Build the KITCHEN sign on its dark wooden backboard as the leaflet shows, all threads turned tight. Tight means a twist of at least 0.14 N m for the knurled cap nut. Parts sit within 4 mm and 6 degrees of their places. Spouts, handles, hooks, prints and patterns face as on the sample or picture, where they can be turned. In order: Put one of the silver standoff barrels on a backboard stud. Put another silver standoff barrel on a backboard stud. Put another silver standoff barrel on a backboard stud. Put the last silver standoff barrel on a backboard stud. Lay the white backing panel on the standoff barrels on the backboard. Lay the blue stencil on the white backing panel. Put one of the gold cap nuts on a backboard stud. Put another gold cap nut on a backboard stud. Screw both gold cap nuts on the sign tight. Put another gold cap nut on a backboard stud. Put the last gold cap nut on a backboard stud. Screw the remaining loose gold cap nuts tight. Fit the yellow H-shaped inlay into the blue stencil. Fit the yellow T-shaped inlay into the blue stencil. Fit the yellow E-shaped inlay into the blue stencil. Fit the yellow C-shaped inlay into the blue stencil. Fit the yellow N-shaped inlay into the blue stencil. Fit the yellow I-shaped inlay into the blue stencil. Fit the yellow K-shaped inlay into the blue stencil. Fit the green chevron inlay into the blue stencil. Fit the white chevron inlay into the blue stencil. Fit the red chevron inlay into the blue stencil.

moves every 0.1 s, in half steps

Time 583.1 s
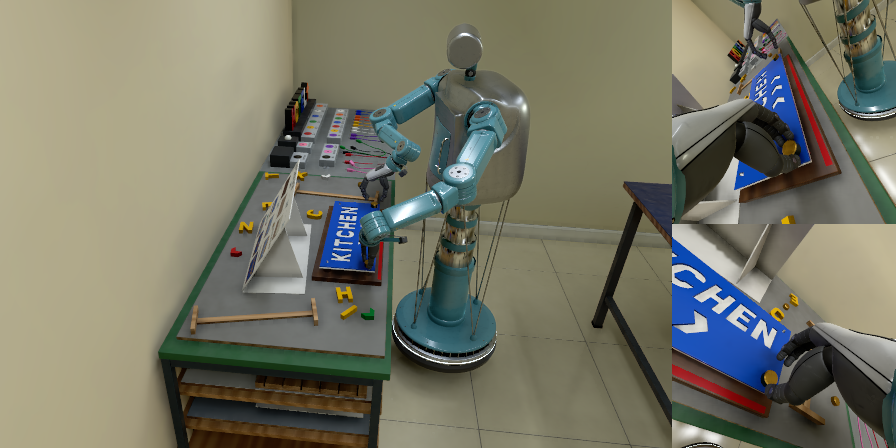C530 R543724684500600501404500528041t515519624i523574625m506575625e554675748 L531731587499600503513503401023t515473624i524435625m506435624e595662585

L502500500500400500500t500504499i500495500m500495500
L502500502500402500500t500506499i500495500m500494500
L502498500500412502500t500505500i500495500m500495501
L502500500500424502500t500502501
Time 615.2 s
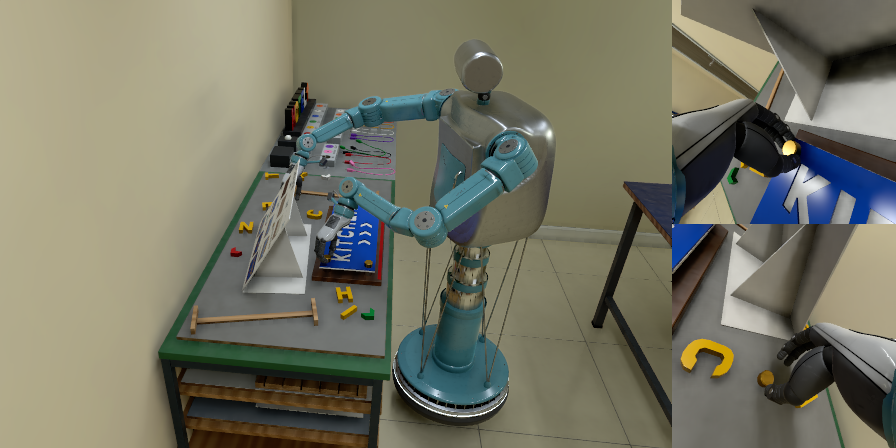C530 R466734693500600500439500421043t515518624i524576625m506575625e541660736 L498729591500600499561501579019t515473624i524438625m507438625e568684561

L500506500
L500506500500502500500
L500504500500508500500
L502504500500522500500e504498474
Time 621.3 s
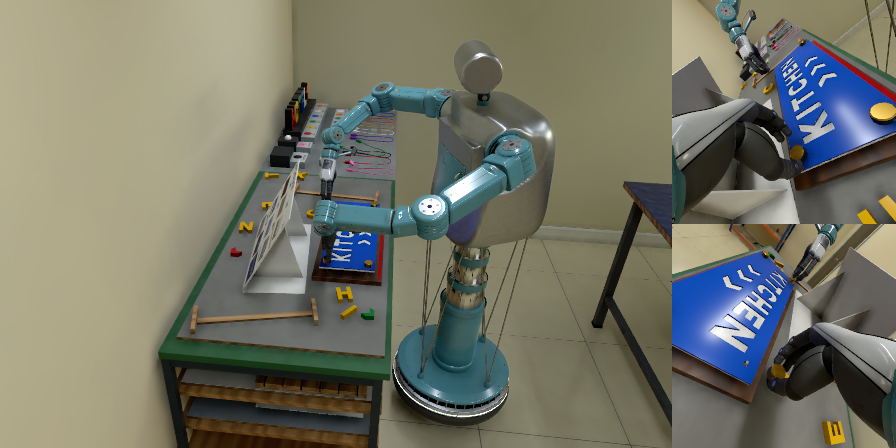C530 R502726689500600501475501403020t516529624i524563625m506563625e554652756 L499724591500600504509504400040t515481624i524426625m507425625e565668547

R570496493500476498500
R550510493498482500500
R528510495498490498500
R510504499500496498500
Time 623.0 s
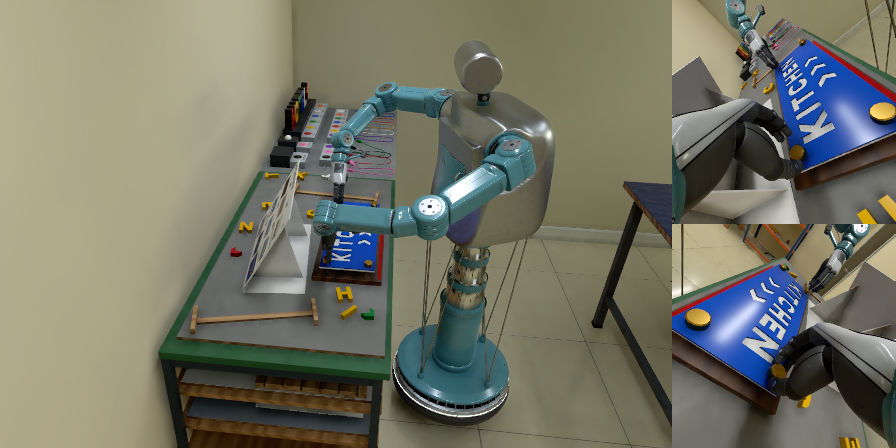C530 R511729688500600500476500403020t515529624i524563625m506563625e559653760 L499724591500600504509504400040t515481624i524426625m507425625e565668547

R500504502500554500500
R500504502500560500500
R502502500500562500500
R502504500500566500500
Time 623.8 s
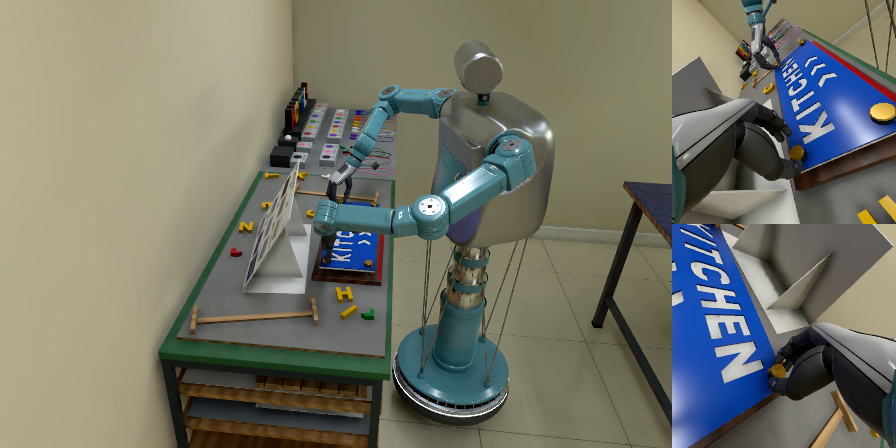C530 R511730688501600500407501462020t516529624i524564625m506563625e562657761 L499724591500600504509504400040t515481624i524426625m507425625e565668547

R500502500500594502500
R500502500500594502500e453540444
R498502500502594500500
R498502498502588500500
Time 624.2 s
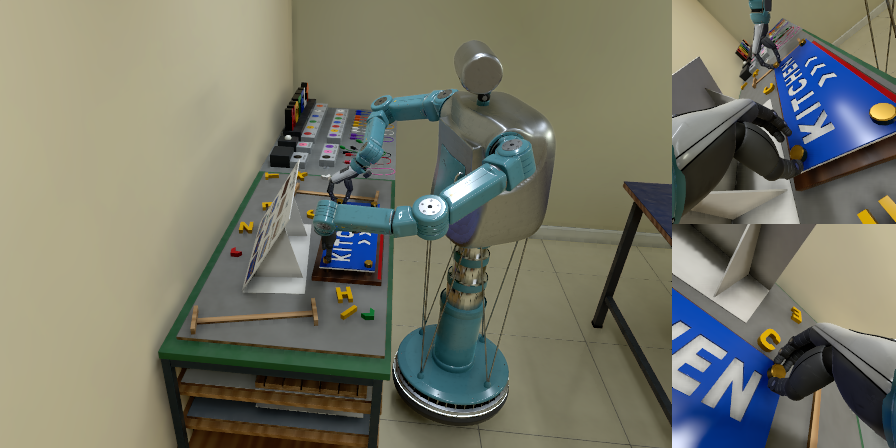C530 R511730688500600499404500528020t516529624i524563625m506563625e554665751 L499724591500600504509504400040t515481624i524426625m507425625e565668547

R500502500502572500500
R500502500502548500500
R500502500502524500500
hold
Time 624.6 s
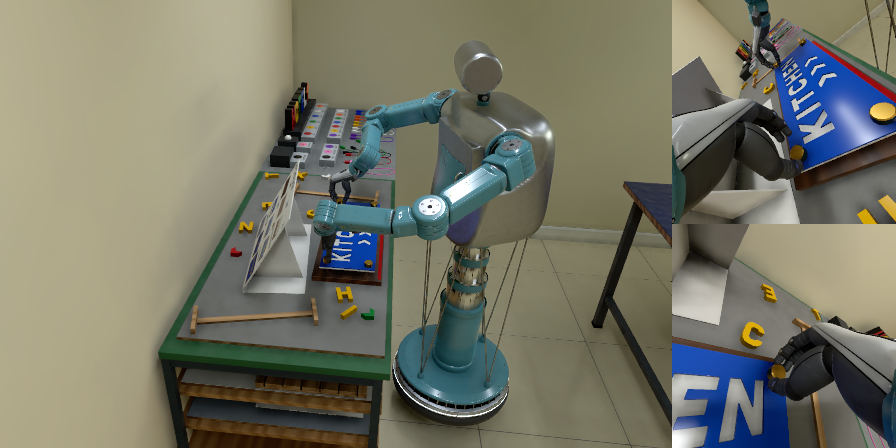C530 R511730688500600500421500561020t516528624i524563625m506563625e549671743 L499724591500600504509504400040t515481624i524426625m507425625e565668547

hold
R498500498502494502500t502511497i499494498m500495498 L500502500500494500500t500498500i500502500m500502500
R498500496505486506500t501504499i499498499m500498499 L498502498500486500500t500497500i500501500m499501500
R496500498502468504500t500499500i500501500m500501500e508482519 L498502498498470500500t500492499i499503500m499504499
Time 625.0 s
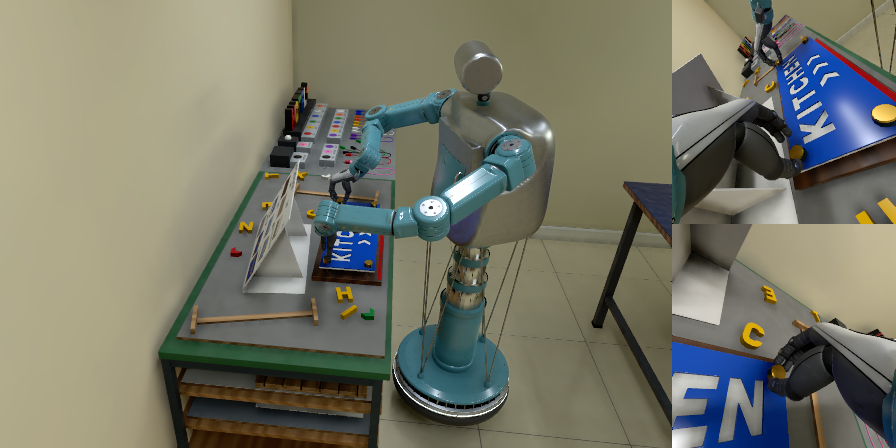C530 R511730688498600502419497558020t516528624i524563625m506563625e549671743 L499724591500600504513504401038t515480624i524427625m507427625e566669546

R498500498500450502500t500499500i500502500 L500502498498450500500t500499500i499500500m500501500
R498498500500432500500t500499500i500502500m500502500 L500504500500434500500t500494499i500503499m500503499
R500500500500420500500t501499500i500503500m500503500 L502506500500424500500t500502501i500500501m500500501
R500500502500416500500t500496500i500506500m500506500 L502502502500420500500i500500501
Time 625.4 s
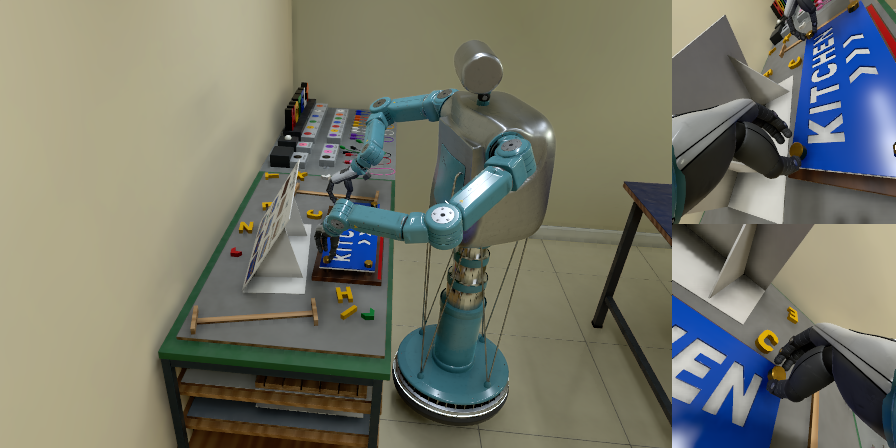C530 R511730688497600501401497517025t516525624i524565625m506565625e555665753 L499725591499600502554502416031t515475624i524429625m506429625e573669536

R500500502500416500500t499495500m500506500 L502500502500418502500m500499501
R500498502498418500500i500505500e536456541 L500502502502420502500
R500500500498420500500t500499500 L498504502502422500500t500501500
R498500502498422500500i500501501m500501501 L498502500500424500500
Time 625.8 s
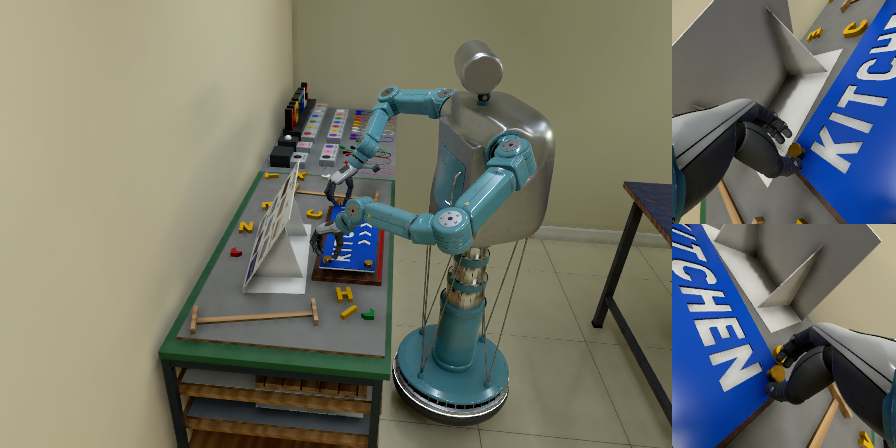C530 R511730688497600500406497465035t515521624i524571625m506571625e563656761 L499726591497600501588503452035t515478625i523428626m506428625e577670533

R500500502500424498500e503464510 L498500500500424502500
R498498500500432500500 L498502500500432502500
R498498498498440500500 L498502498500440502500
R498500500498446500500 L498502500500446500500
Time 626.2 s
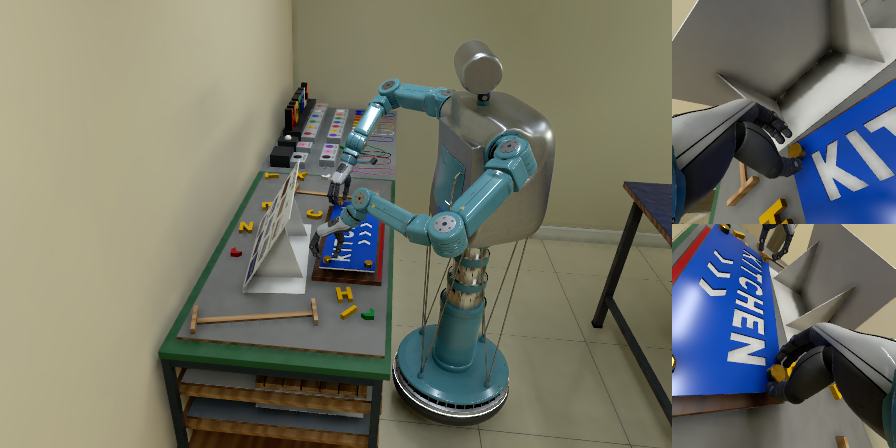C530 R511730688498600498439497420035t515521624i524571626m506572626e562650762 L499726591496600500600504506035t515478625i523428626m506428625e575676538

R498500502500448500500 L500500502500450500500
R498500500502444500500 L500502502500446500500
R500500498500436500500e484530483 L500504500500440500500
R502500498498430500500 L500504500500436500500
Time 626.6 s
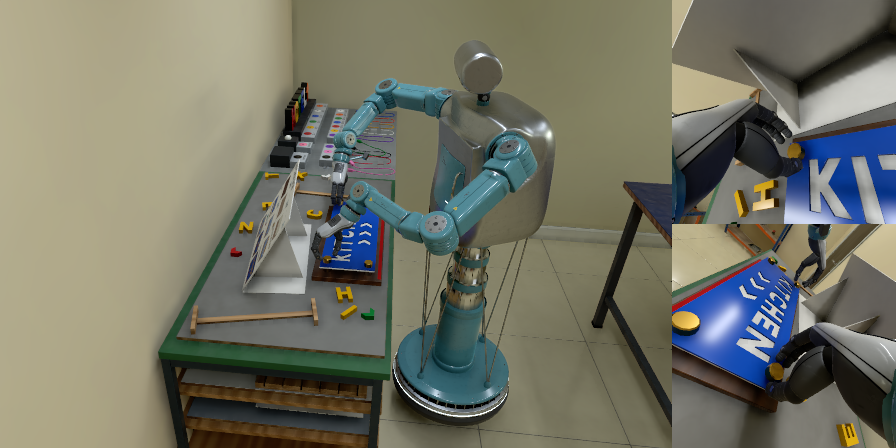C530 R510730688499600498476498403035t516521624i524571626m506572626e558651760 L499726591497600499589503545035t515478625i523428626m506428625e571680547

R504500500498422500500e471536469 L498502500498426498500
R500498498500408500500 L498504500498410498500
R500500498500396500500 L498502502498408500500
R500500498500390500500i500501500 L500504502500422500500
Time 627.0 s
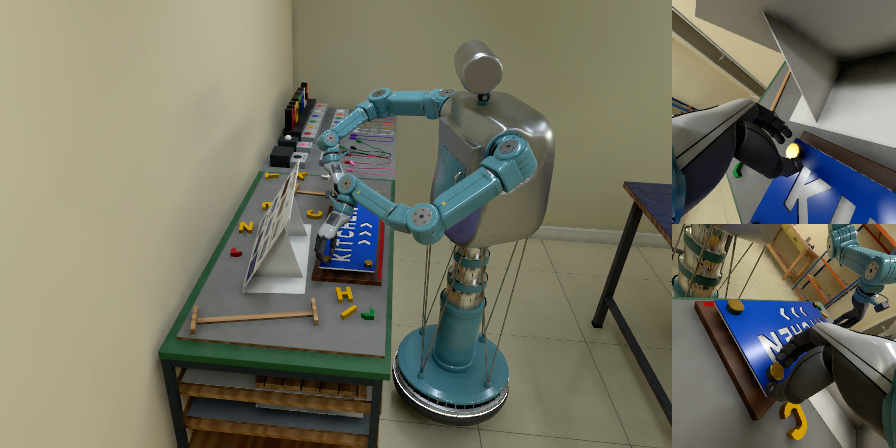C530 R510729688501600497539496408035t516521624i524571626m506572626e550657750 L498727591499600497548503588035t515478625i523428626m506428625e565682565

R500500500502388500500e435510410 L500502500500446500500
R498500500502388500500 L502502500498474500500
R498500498502398500500e452492414
R500500500502418502500
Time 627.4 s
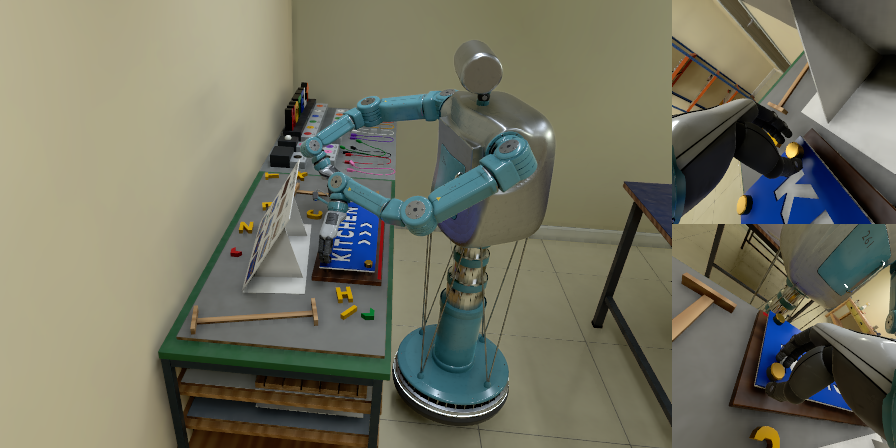C530 R511730688504600497592495461036t516521624i524572626m506572626e538659732 L499727591499600496525504597035t515478625i523428626m506428625e563682572

R498500502502444502500
R500502502502472500500
hold
hold
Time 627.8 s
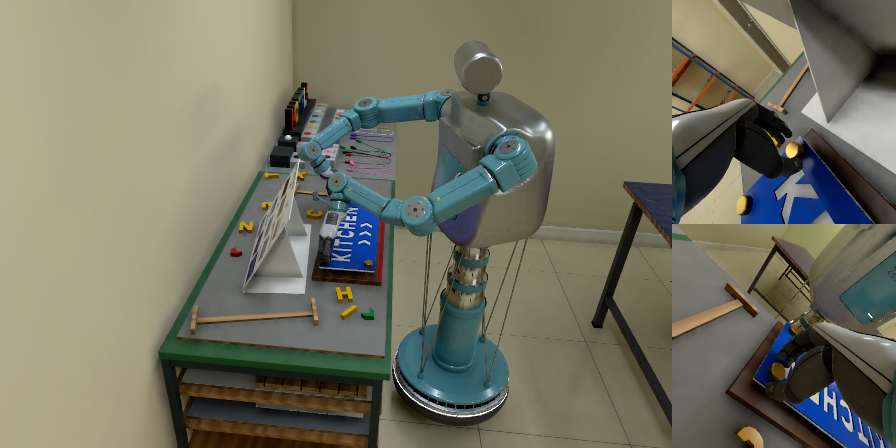C530 R511730688504600499599496487036t516521624i524572626m506572626e536658727 L499727591499600496525504597035t515478625i523428626m506428625e563682572

hold
L500508500i500499500m500499500
L502516500502500500500
hold
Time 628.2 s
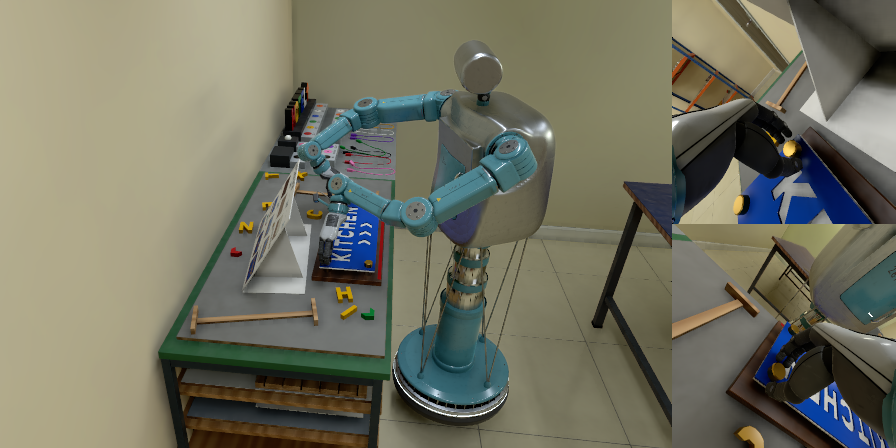C530 R510730688504600499599496486036t516521624i524572626m506572626e536658727 L499729591500600497526503597036t515478625i523428626m506427625e563682572

L500504500
hold
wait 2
R500498500500504502500t500505501i500493500m500494500 L500500500500504500500t500493500i500507500m500506500e499494492
R500498500500512502500t500510501i500488500m500489500 L500500500500512500500t500489500i500512500m500512500
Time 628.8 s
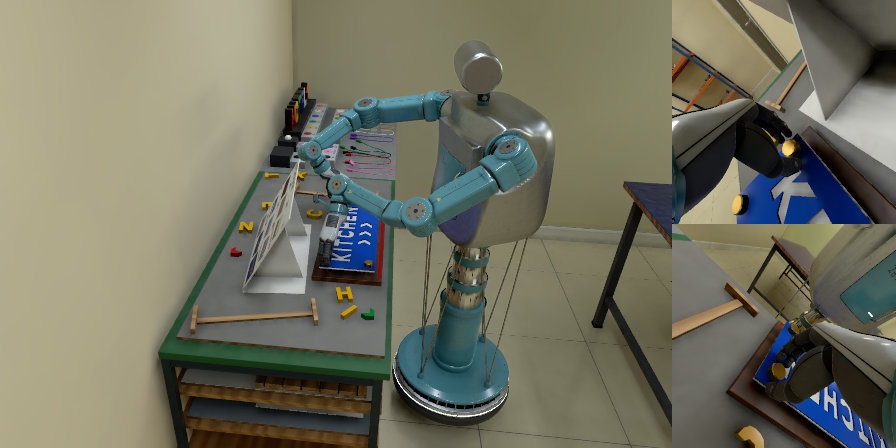C530 R510729688503600499599497485034t516522624i524571626m506571626e536658727 L499729591499600497527503596034t515477625i523429626m506428626e563682572

R500498500500532500500t500511500i500494500m500494500 L500498500500530500500t500496499i500503499m500502499
R500500500500552500500t500506499i500499499m500499499e515498537 L500500500500548500500t500491497i500505498m500504498
R498500502500578500500i499495499m500497499 L500500500500570500500t501486496i499506498m500504498
R500500502500598500500t500507498i499491498m500493498 L500500498500588500500t501484496i499508498m500507498
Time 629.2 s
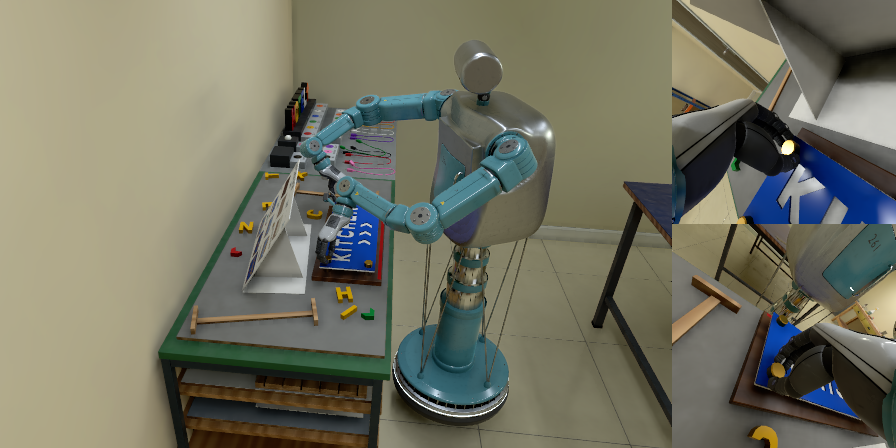C530 R510729688503600499591497459022t516529625i525567626m507566626e539658735 L499729592499600497550503587022t515471624i524435625m506434624e566683562

R500500500500608500500t501513496i498488497m499490497e555492589 L502500498500598500500e535488400
R500500500500612500500t501516495i498489497m499490496 L502500498500600500500
R498500502498612500500m499492497 L500500496502600500500
R500500502498608502500e565478570 L500500496502598500500e533466427
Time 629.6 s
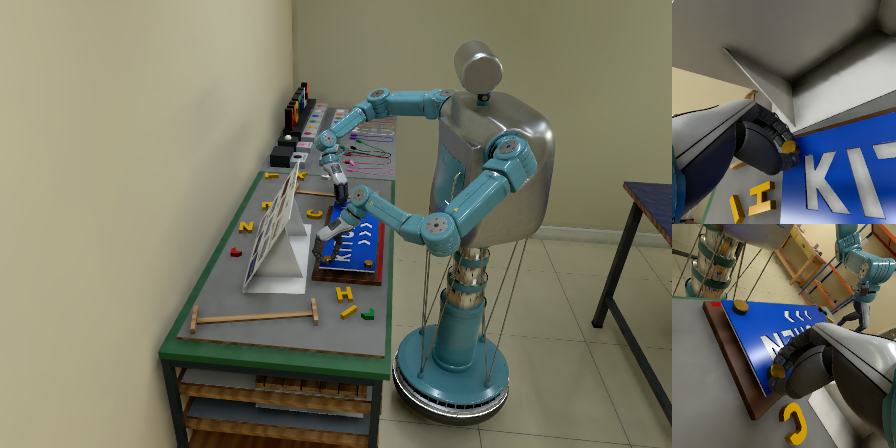C530 R511729688501600498527498404019t516529624i524564626m506563625e552656752 L499729592497600499597503526020t516470624i524436625m506435625e574680543

R500500500498592502500 L500500498502584500500
R498500500498576500500e533474533 L498500498502568500500
R498500500498566500500 L498500498502560500500
R498500500500560500500 L498500498500556500500
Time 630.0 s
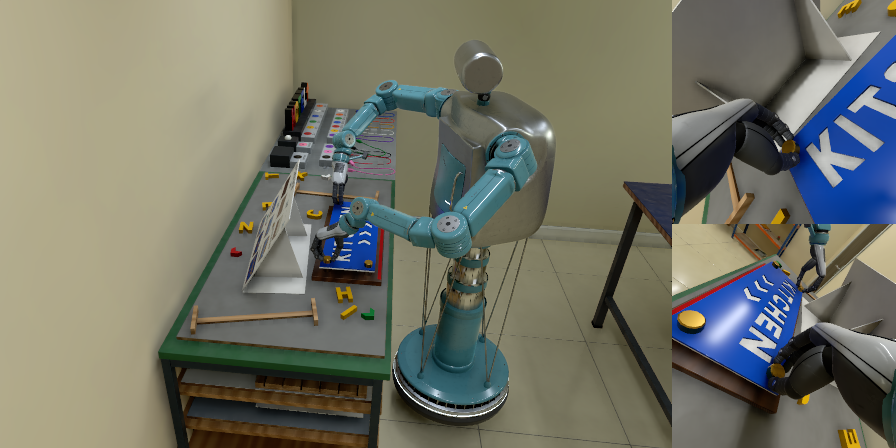C530 R511730688499600498469497405019t515529624i524564626m506562625e560651760 L499729591497600501596503472020t516470624i524436625m506435625e577674535

R500500498500556500500e509484509 L498502498500550500500e493466487
R500500498498554500500 L498500498500548500500
R500500498498552500500 L498500498500546500500
R500500498500556500500 L498502498500550500500
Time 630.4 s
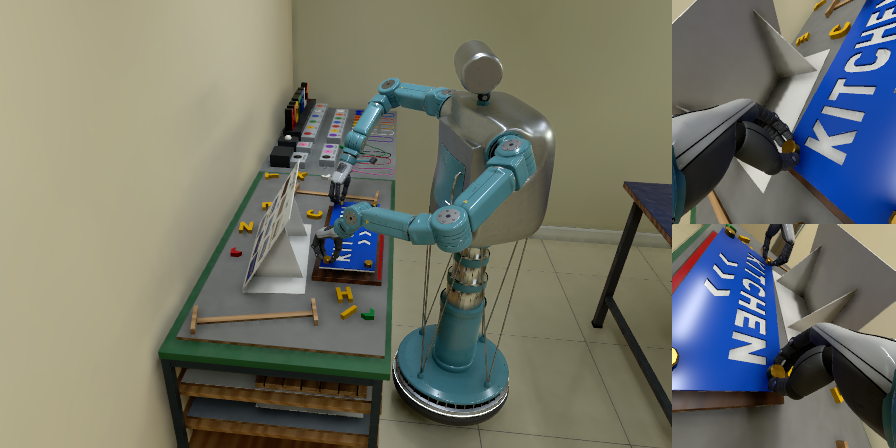C530 R511729688498600498439497421019t515529624i524563626m506562625e562650763 L499729591497600501583503444020t516470624i524436625m506435625e575668533

R498500498500568500500 L498502498500560500500
R498500498500578500500 L498500500500570500500
R498500498500590500500e476532476 L498502500500580498500
R498500498500602500500 L496502500500592498500
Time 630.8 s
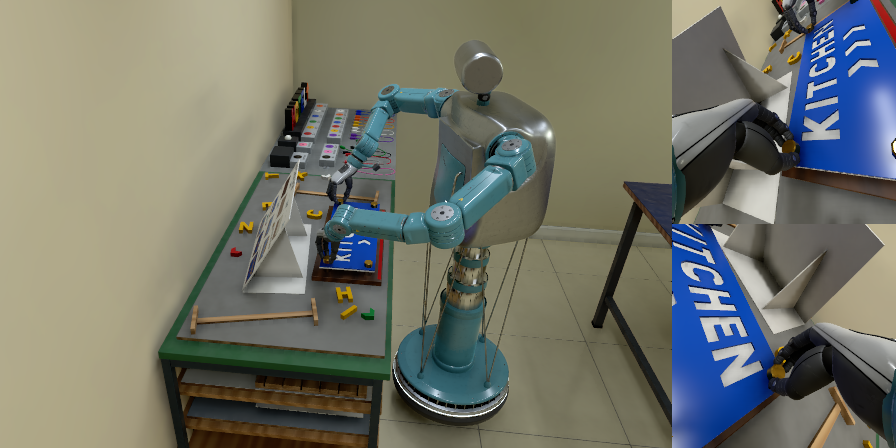C530 R511730688498600499405498468019t514529624i524563626m506562625e561656761 L499730591499600502544503410020t516470624i524436625m506435625e571668538

R496500498500608502500 L498500500502588500500
R496500498500610502500e439548423 L498500502502572500500
R498500498502600500500 L500500502500546500500
R498498498502580500500 L500500502500522498500
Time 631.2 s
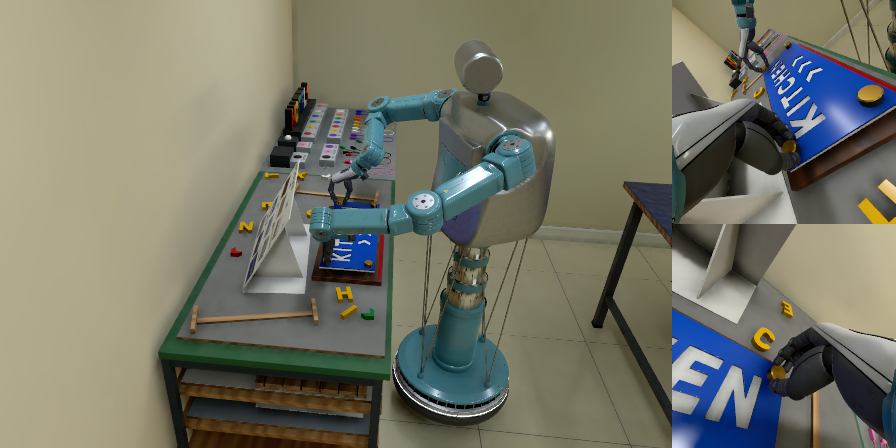C530 R511730688497600500409497541019t513528624i524562625m506562625e550665747 L499730591500600504495504400020t517470624i524436625m506435625e562668553

R498498498502552500500
R498500498502524500500t505517496i499493498m501494498
hold
hold
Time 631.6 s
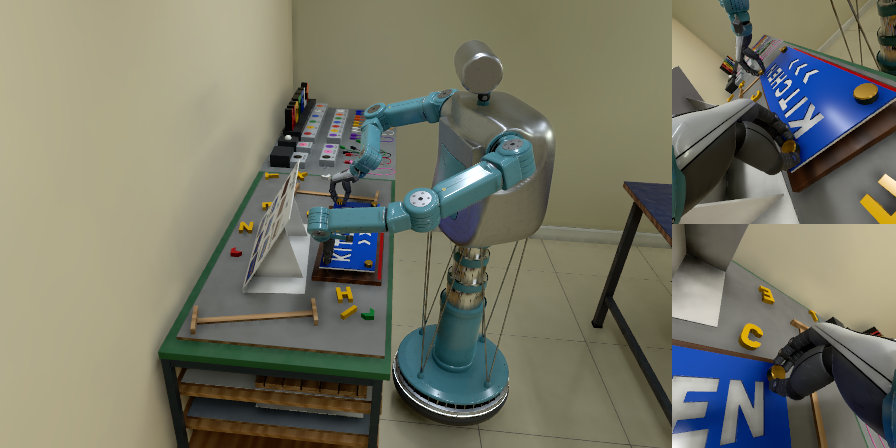C530 R511729688497600502421497561020t513528625i524562626m507562626e548669742 L499729591500600504492504400020t516470624i524436625m506435625e561667555

hold
R500500500500500500500 L500500502500500500500t499486496
hold
Rt505518495
hold
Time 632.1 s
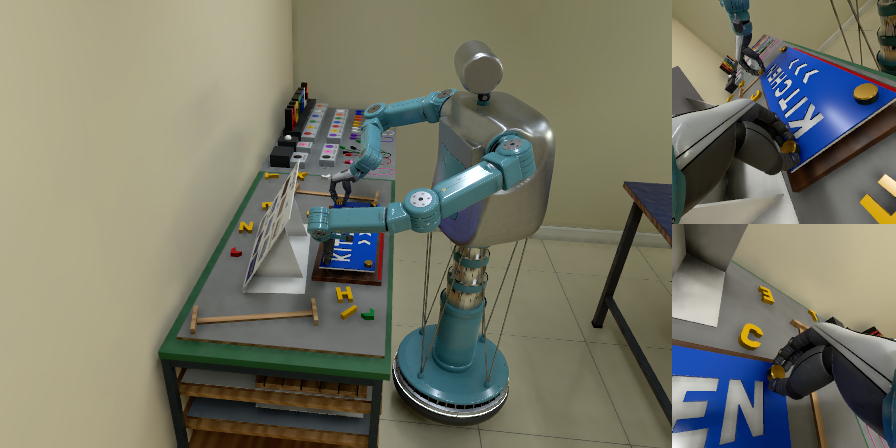C530 R511729688497600501421496561020t514528625i524562626m507563626e548669742 L499729591500600504492504400020t516470624i524436625m506435625e561667555

Rt504514496i499494498m499495498 Lt499489497i499505499m500504499
R496500498500496498500t501505499i499498499m500498499 L500500502500496500500t500496499i500502500m500502500
R496500498502488498500t500499500i500501500m500501500 L500500502500490500500t500501500i500499500m500499500
R496500498502470500500t500499500 L500502502500472500500t500501500
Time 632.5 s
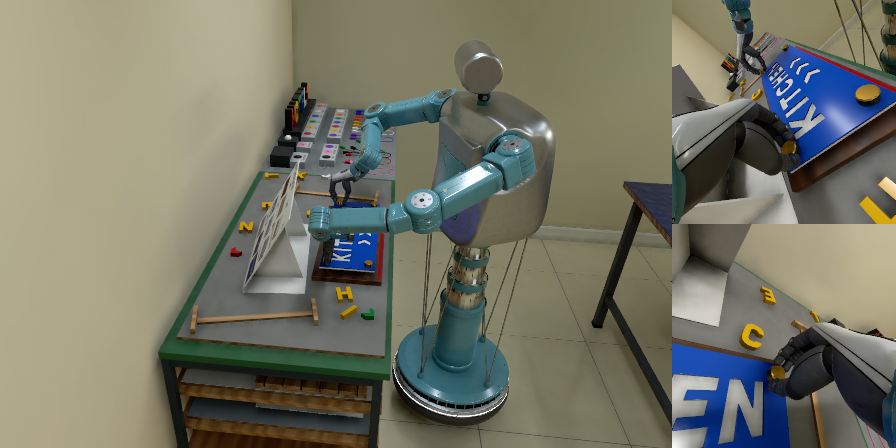C530 R511729688497600501419497558022t514527625i524563626m506563626e548668743 L499729591500600504495503400022t516472624i524436625m506435625e562668553

R498500498502450500500t500499500i500502500m500502500 L500502500500454500500t500501500i500497500m500498500
R500500502500428498500t501499500i500503500m500503500 L502500500500434500500t500501500i500497500m500497500
R500500502500412498500t501496500i500506500m500506500e546456566 L502502500500420500500t500505500i500495500m500494500e547498427
R500500504500408500500t501494500i500508500m500508500 L502500500500416500500t500506500m500496500
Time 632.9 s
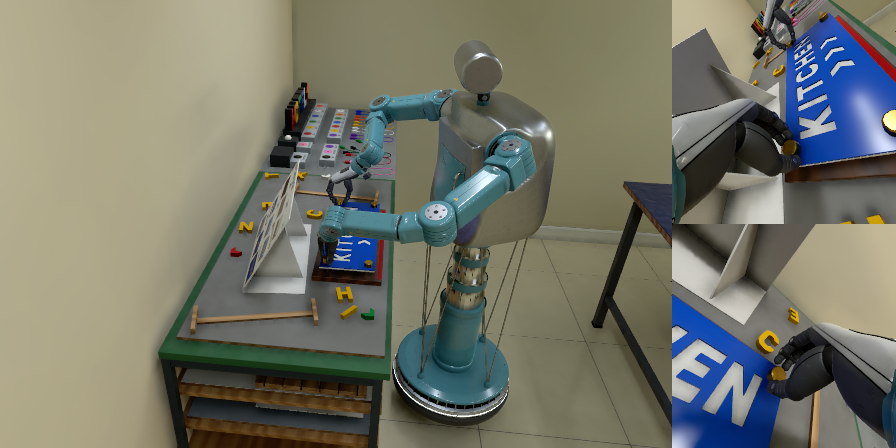C530 R510729688497600500401497514028t515524625i524566626m507567626e555662753 L499730591499600502538503408028t515474625i524432625m506431625e570669540

R500502504500412500500t501494499i500506500m500506500 L502500502502420500500t500504500i500497500m500497500
R500502502500416500500t501499500 L500500502502424500500i500498500e523498472
R500502502500420498500 L500500502502428500500
R502502502500422498500t500502500e512462517 L500498502502430500500
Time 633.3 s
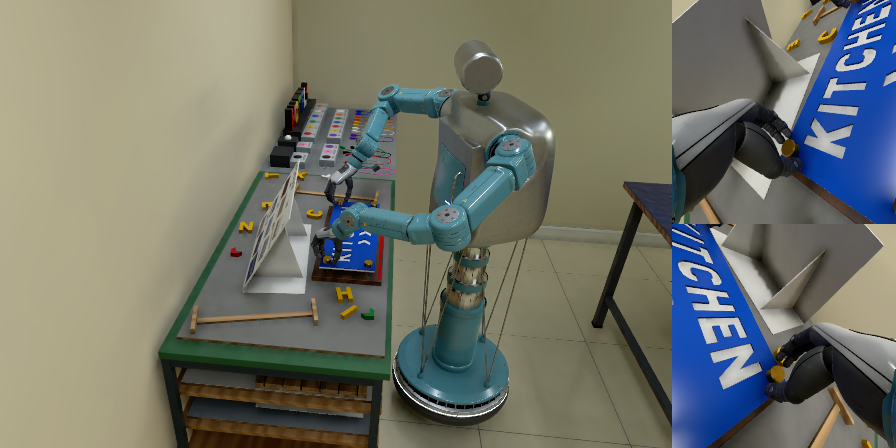C530 R511730688498600499411497455038t515520625i524572626m507573626e563655762 L499730591498600501581503441035t515478624i524428625m506429625e575668533

R500500502500426500500m500499500 L500498500500432500500
R498498500498436500500t500501500 L498500498500440502500
R498498500498446500500 L496500500500448502500
R498500500500450500500 L498500500500454500500
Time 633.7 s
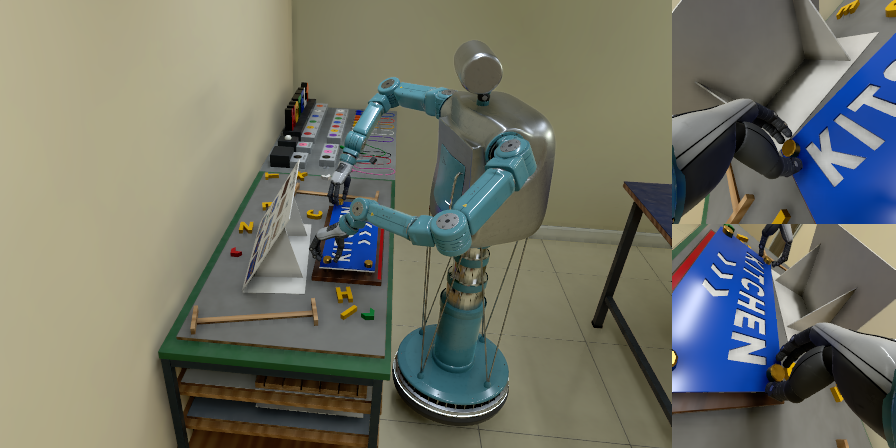C530 R511729688498600497441497419036t515521625i524572626m507572626e561649762 L499730591497600501598504480035t515478625i524428625m506428625e576673535

R498500500500450500500 L500500500500454500500
R498500500500444500500 L500500500500450500500
R500500498500436500500e489534487 L500500502500444500500
R502500498500432500500 L498500502500440500500
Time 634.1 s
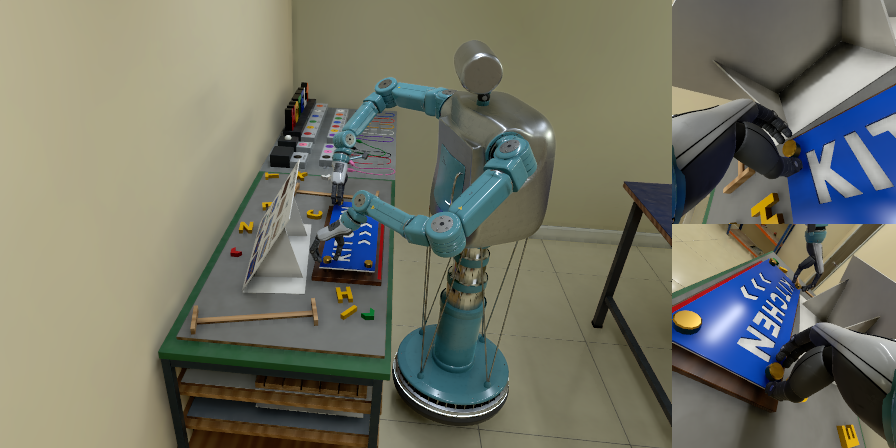C530 R510729688499600498477497403036t515521625i524572626m507572626e558650759 L499729591497600500599503517035t515478625i524428625m506428625e574677541

R502500500500422500500 L500502502500430500500e471516557
R500498498500406500500 L500500500498414500500
R500500498500394500500 L498500500498404500500
R500502498500390500500 L498500500500402500500
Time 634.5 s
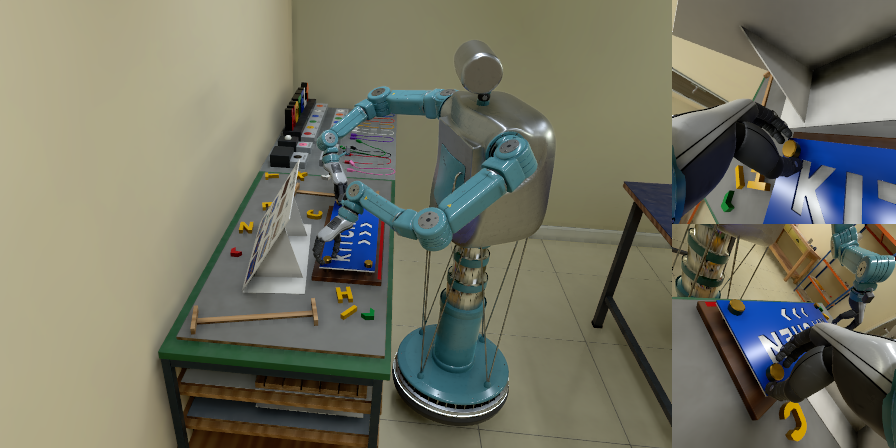C530 R510729688501600497531497405036t515521625i524572626m507572626e549656750 L499729591497600498578503562035t515478625i524428625m506428625e568681555

R500500500500388500500 L500500500500410498500e468500591
R500500500502388500500 L502500502498428498500
R500500500502400500500e454494416 L502500502498452500500
R498500500502420502500 L502500500500478500500
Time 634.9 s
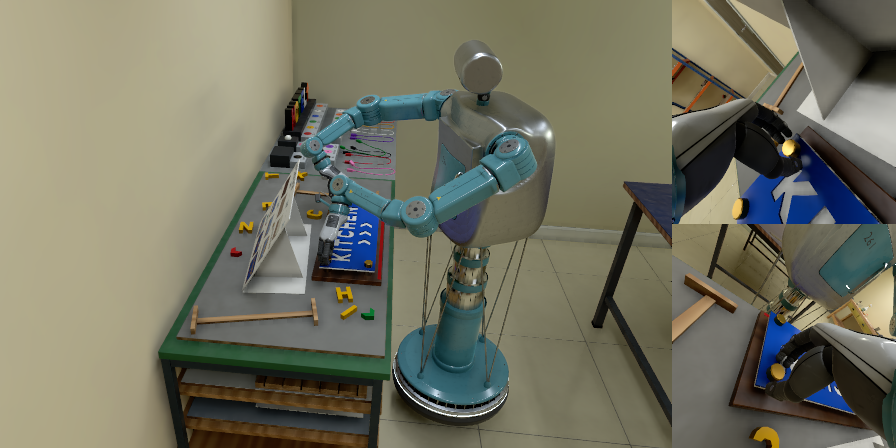C530 R511729688504600498593496463036t515521625i524572626m507572626e538658732 L499730592499600497528503596035t515478625i524428625m506428625e563681571

R498500500502446502500
R500500500502474500500
hold
hold
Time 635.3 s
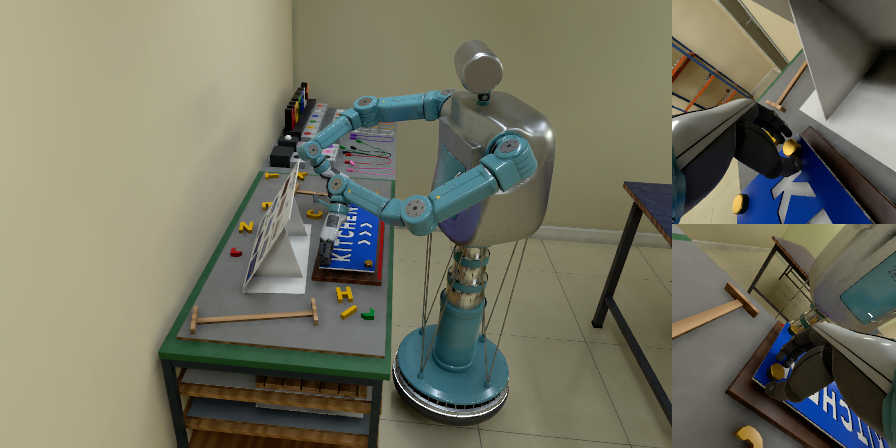C530 R510729688504600499599496486036t515521625i524572626m507572626e536657726 L499729591499600497525503597035t515478625i524428625m506428625e563681571

hold
R500500500502506502500t500504500i500496500m500496500 L498500500498504500500t500496500i500502500m500502500
R500500502502514502500t500509500i500491500m500491500 L498502500498512500500t500491500i500508500m500508500
R500500502500532500500t500502499i500498499m500498499e506494522 L498502500500530500500t500497499i500504500m500503500
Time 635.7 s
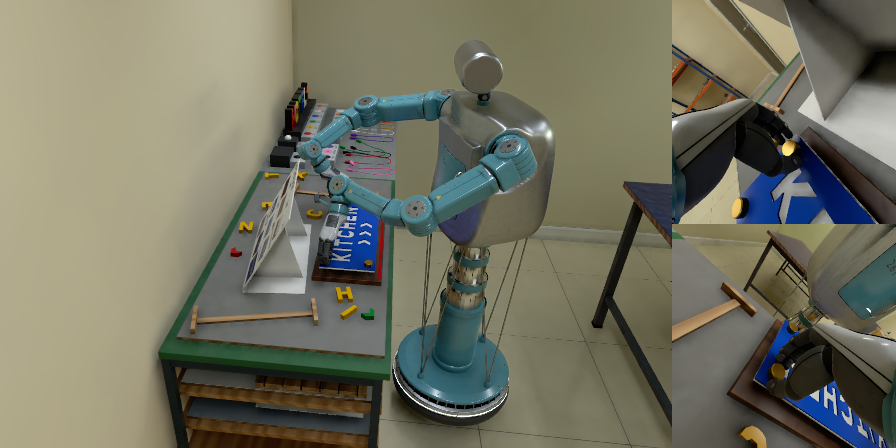C530 R510729688503600500598497479025t516527625i524567626m507567626e536657728 L499730591499600496531504595025t515473625i524433625m506433625e563681571

R500502500500552500500t500508498i499496499m500496498 L500500498500548500500t500494499m500502500
R500500500500578500500t501511497i499495499m500495498 L500500498500570500500t501490497i499503499m500503499
R500500500498598500500t501515496i499493498m499492497 L502500500500590500500t501484496i499506498m500506498e529492407
R500500502498608500500i499493498 L502500498502598500500
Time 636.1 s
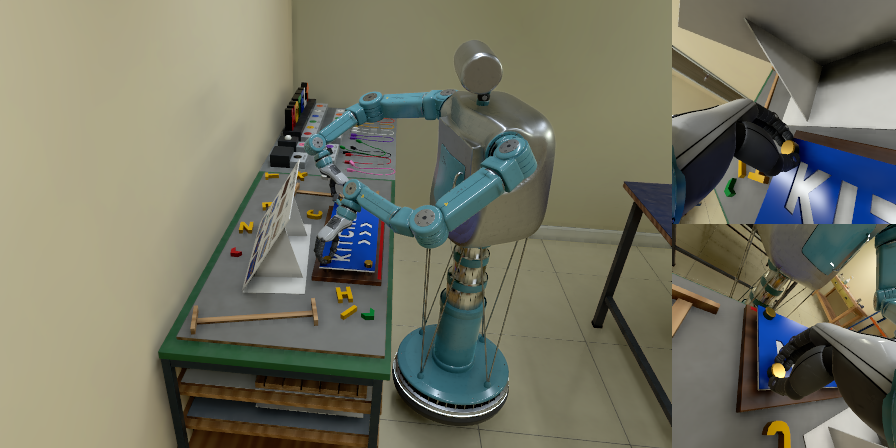C530 R511730688502600498569497428020t516530623i524566625m506565624e542657739 L499730592497600497576504565020t516470624i523435624m507434625e567681557

R500500500500610500500i499493498m500493498e560484587 L502500496502600500500i500505499m500506498
R500500500500610500500 L500500496502600500500
R500500500498606500500t501513497 L500500496500598500500e531466427
R500500500498590500500m500494498 L498500496500582500500m499506498
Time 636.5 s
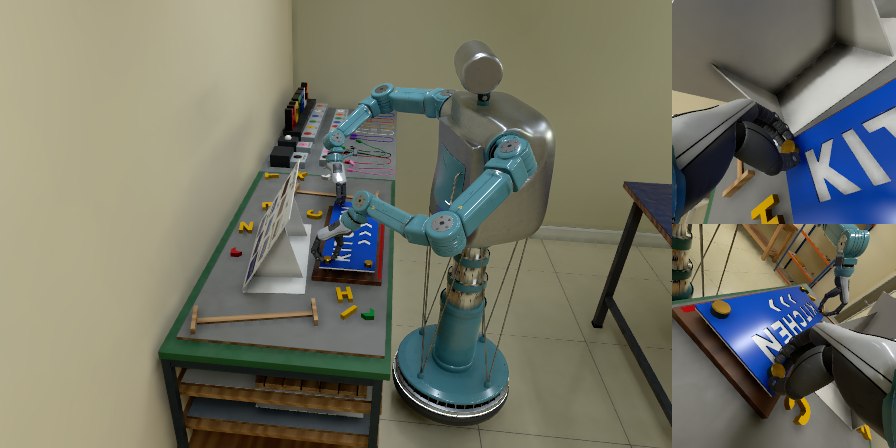C530 R511730689500600498500498400020t516530624i524565625m507564625e554653756 L499730592496600499600504500020t517470624i524436625m507434625e574676539

R498500498500574500500e531472531 L498500496502566500500
R498500498500564500500 L498500496502558500500
R498500498498558500500 L498500496502554500500
R498500498498554500500e509480509 L498500498500548500500e495468488
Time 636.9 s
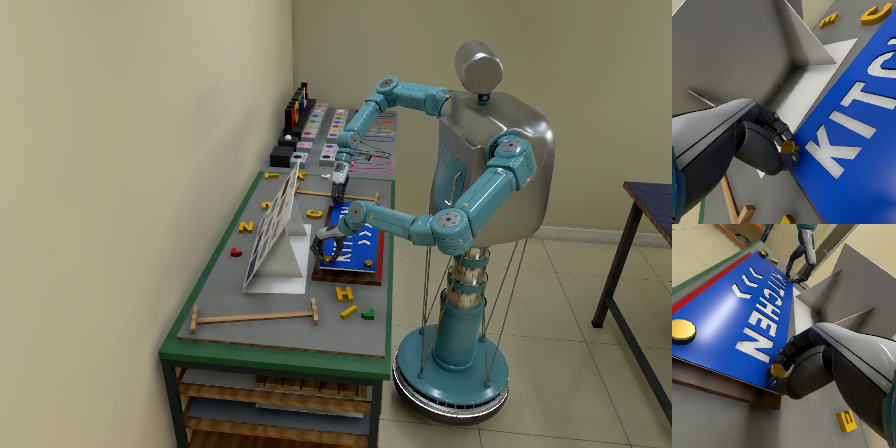C530 R511730689499600498456498410020t516530624i524565625m507564625e560648761 L499730591497600501592503460020t517470624i524436625m506434625e576671533

R500500498500550500500 L496500498500544500500
R500500498500548500500 L496500498500542500500
R498500498500550500500 L496500498502544500500
R498502498500558500500 L496500498500552500500
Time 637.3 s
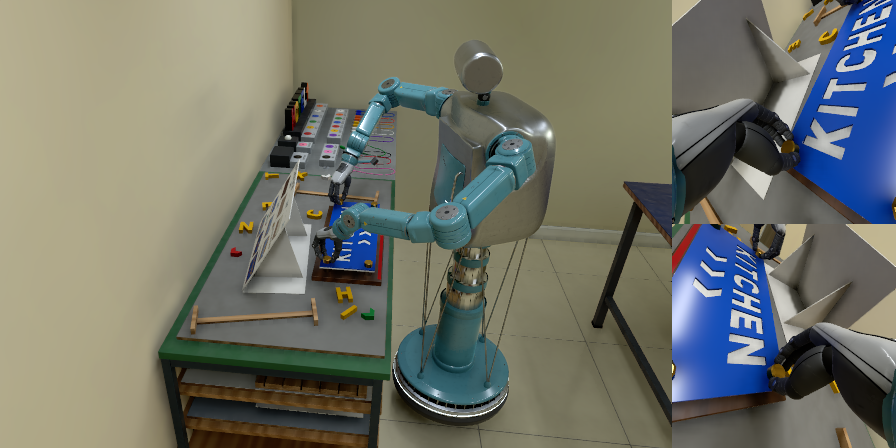C530 R511729689499600498428498431020t515529624i524565625m507564625e562649762 L499730591497600502574503433020t517470624i524436625m506434625e575666533

R498502498500570500500 L496500498500562500500
R496500498500580502500 L496500498500570500500
R496500498500594502500e467534469 L496500498500582498500
R496500498500606502500 L496502500502592498500t498487496
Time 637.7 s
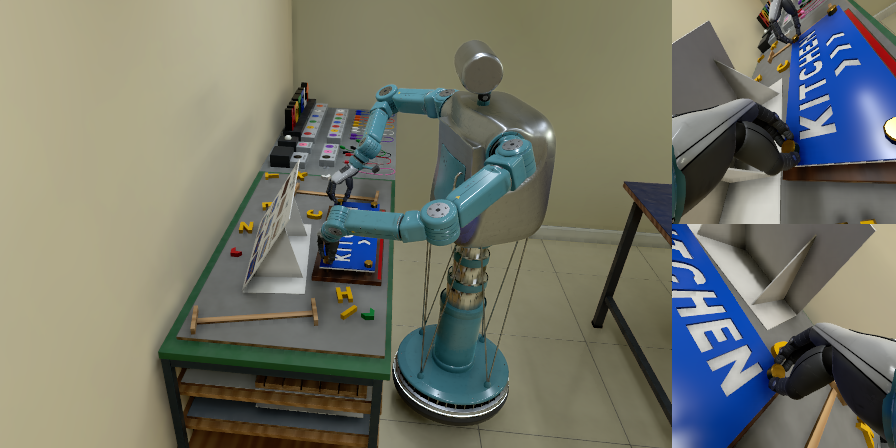C530 R511730688498600499401497485020t514529624i524564625m507564625e560656760 L499730591499600502530502404020t517470624i524435625m506434625e570668539

R494500499500612500500 L496500502502582500500
R494500499500608500500t503515495i499496499m499495498e438542421 L498500502502562500500
R496500498502592502500 L498500504500536500500
R496500500504570502500
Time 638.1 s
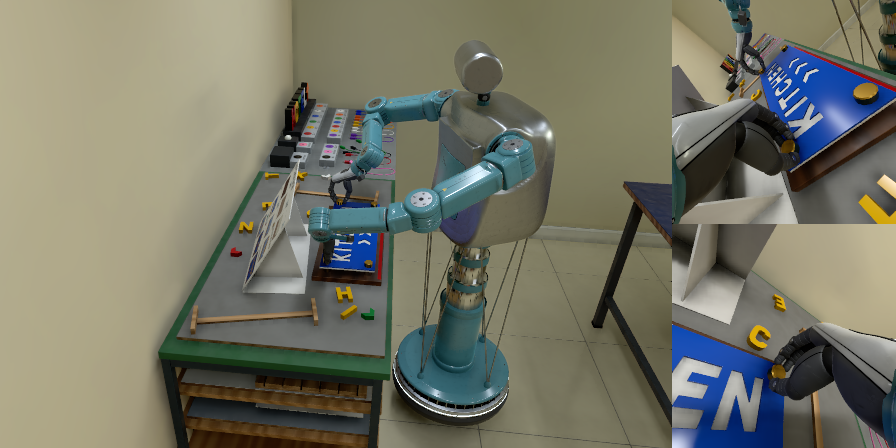C530 R511730688497600500411498546020t514529624i524564625m506564625e549664746 L499730591500600504493504400020t516470624i524435625m506434625e561667554

R496500500502540500500
R496500500502516500500 L498500504500500498500
hold
hold
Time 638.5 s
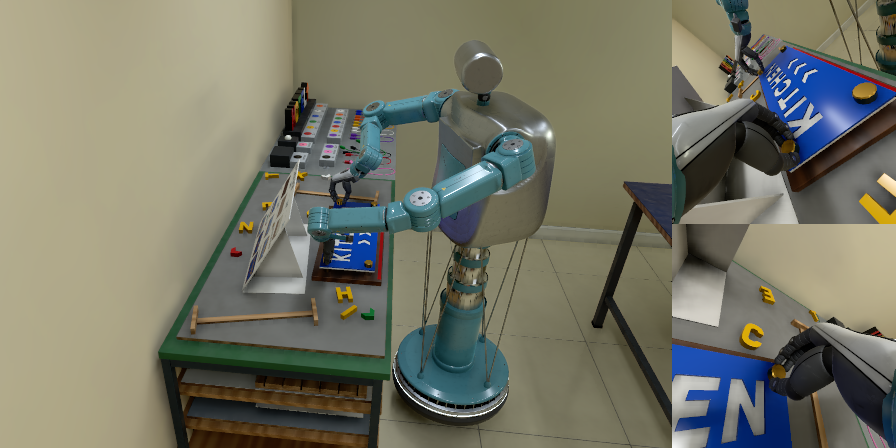C530 R511730688497600501421497561020t514529624i524564625m506564625e546666742 L499730591500600503491503400020t516470624i524435625m506434625e561667555

R498500500500500500500 L498500500500500500500
hold
hold
R498500500
Rt504512497m500496498 Lt499489497m500505498
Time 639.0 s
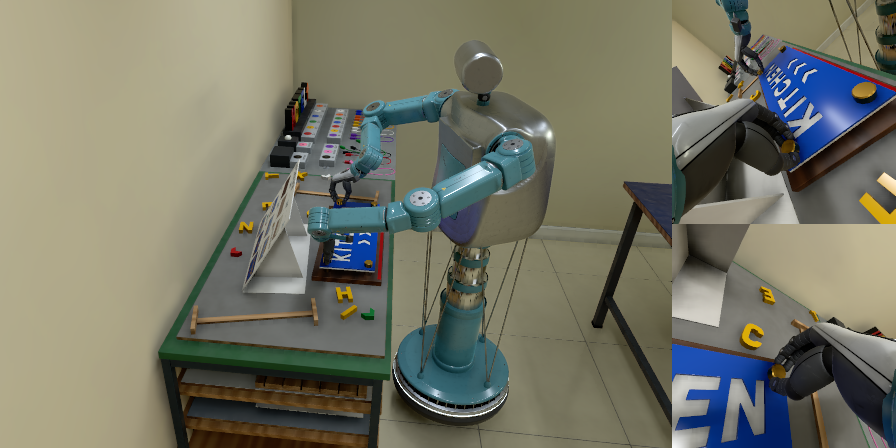C530 R511730688497600501421497561020t514530624i524565625m506564625e547666742 L499730591500600503491503400020t516470624i524435625m506434625e561667555

R496500500502498498500t502505499i500498500m500498500 L498500502500496498500t499496499i499502499m500502499
R494500503502492498500t500499500i500501500m500501500 L498500504502490498500t500501500i500499500m500499500
R494500503502474498500 L498500504500474500500t500501500m500499500
R496500502502454500500t500499500i500502500m500502500 L498500502500454500500t500501500i500498500m500498500
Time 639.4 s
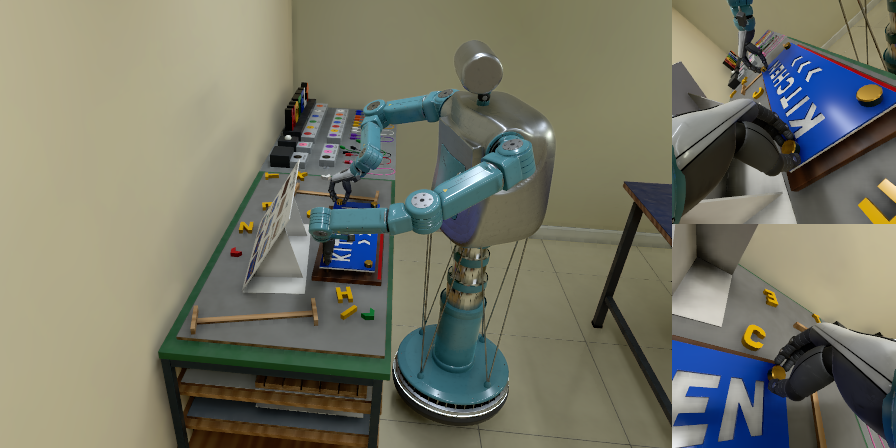C530 R511729688497600501416497554024t514527624i524565625m505565625e547665744 L499730591500600503500503400023t517472624i524434625m506434625e562668551

R498500504502428500500t500499500i500503500m500503500 L500500502500434500500t500501500i500497500m500497500
R500502504502408498500t500497499i500505500m500505500e549458568 L500500500500416500500t500504500i500495500m500496500e549496423
R500502504502406498500t500496500m500505500 L502500502500414500500
R500500504500412500500i500503500m501504500 L502498502502422500500t499504500i500498500
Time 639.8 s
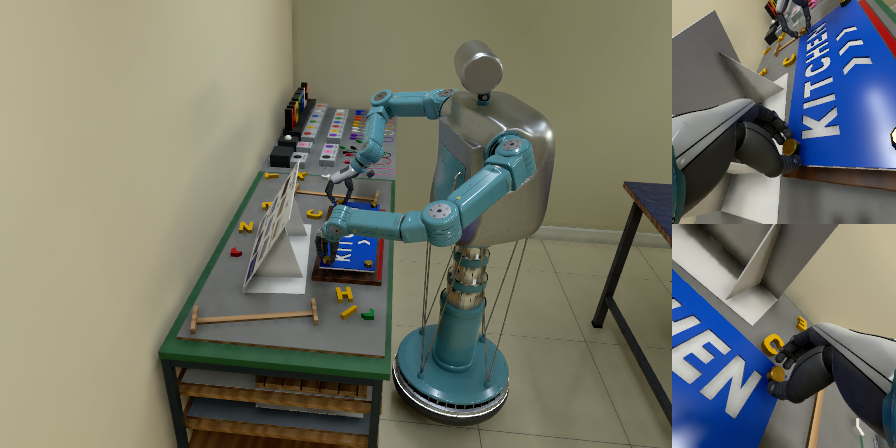C530 R510729688497600500400497506030t514524624i524569625m506569625e556658756 L498730591499600501545502411029t517474624i524430625m506430625e571667537

R500500504500418500500i500502500 L502500504504428500500i500499500
R500502504500422500500t501499500 L502500502502428500500t499502500m500499500e516504482
R500502502500424498500t501500500e511464515 L500500502502430500500
R500502502500426498500 L498500500500432502500
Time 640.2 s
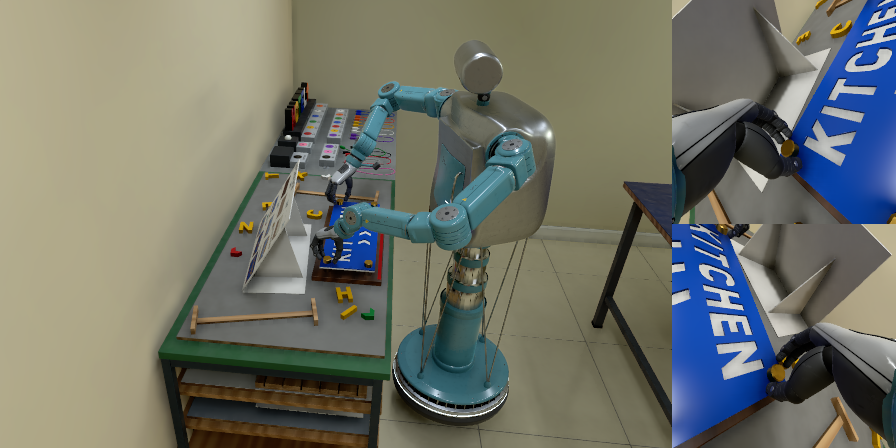C530 R511730688498600499413497450036t515521624i524572625m506572625e562652762 L499730591498600502584503445033t516477624i524429625m506429625e575667533

R496498500498436500500 L498500500500440502500
R498498500498448500500 L498498500500450502500i500499500
R498500500500454500500e476470484 L498498500500456500500
R498500500500454500500 L498500500500458500500
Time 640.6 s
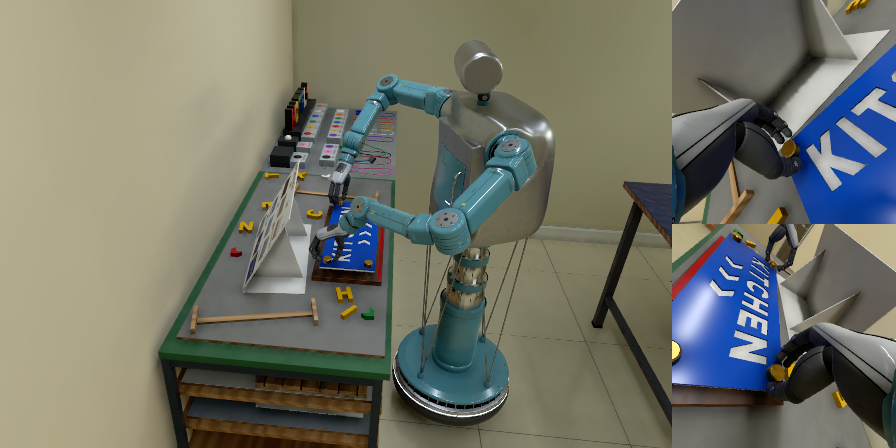C530 R511730688499600498446497416036t515521624i524572625m506572625e559645761 L499730591497600501599503486034t516478624i524428625m506428625e575672535

R498500500500452500500e489508491 L498500500500456500500
R500500500500442500500e495536494 L500502502500450500500
R502500500500434500500e493550489 L500500502500442500500
R502500498500428500500 L500500500500436500500
